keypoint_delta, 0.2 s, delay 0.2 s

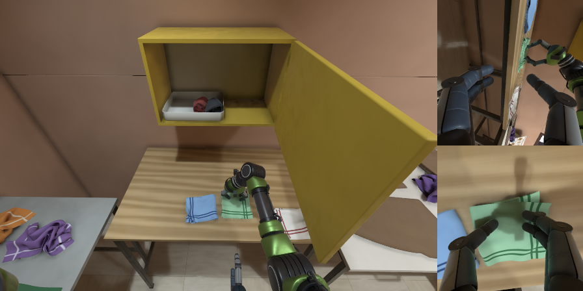R 78 767 548, 7 98 20, 100 -6 -3, 39, tips 0 -29 145, 12 28 147, -12 28 146. L 65 774 255, 2 31 95, 1 -95 31, 56, tips 0 37 146, 12 -36 147, -12 -36 147. Base. Head 7 39. Camera 1575, 0 63 78, 100 0 0

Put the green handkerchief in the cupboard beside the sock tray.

R500505503495500498504500498t500500500i500500500m500499500 L500500500500496501500504499t500501500i500500499m500500500 B500500500
